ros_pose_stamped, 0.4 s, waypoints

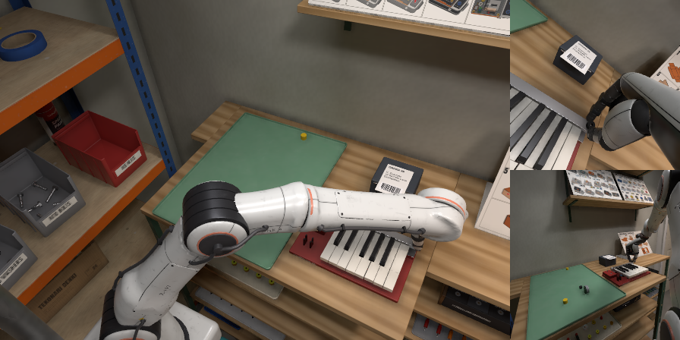R 565 -487 947, -2 -1 -100, 100 -7 -2, 0, tips 14 51 177, 30 80 179, 9 63 99, -14 58 88, -31 58 79. Base. Camera -86 -450 1801, 58 38 -71, 47 -88 -9
pose: {position: {x: 0.5648, y: -0.4873, z: 0.9466}, orientation: {x: -0.731, y: -0.682, z: 0.009, w: 0.002}}
gripper: {position: 0.0000}
thumb: {thumb_x: 0.0144, thumb_y: 0.0509, thumb_z: 0.1765}
index: {index_x: 0.0296, index_y: 0.0801, index_z: 0.1787}
middle: {middle_x: 0.0094, middle_y: 0.0635, middle_z: 0.0991}
ring: {ring_x: -0.0142, ring_y: 0.0580, ring_z: 0.0884}
little: {little_x: -0.0309, little_y: 0.0582, little_z: 0.0793}
base: {forward: 0.0000, left: 0.0000, turn_left: 0.000}

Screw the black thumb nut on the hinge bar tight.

pose: {position: {x: 0.5648, y: -0.4871, z: 0.9476}, orientation: {x: -0.730, y: -0.684, z: 0.007, w: 0.008}}
gripper: {position: 0.0005}
thumb: {thumb_x: 0.0246, thumb_y: 0.0544, thumb_z: 0.1751}
index: {index_x: 0.0236, index_y: 0.0761, index_z: 0.1774}
middle: {middle_x: 0.0094, middle_y: 0.0634, middle_z: 0.0986}
ring: {ring_x: -0.0143, ring_y: 0.0579, ring_z: 0.0884}
little: {little_x: -0.0311, little_y: 0.0583, little_z: 0.0784}
base: {forward: -0.0001, left: -0.0001, turn_left: 0.000}
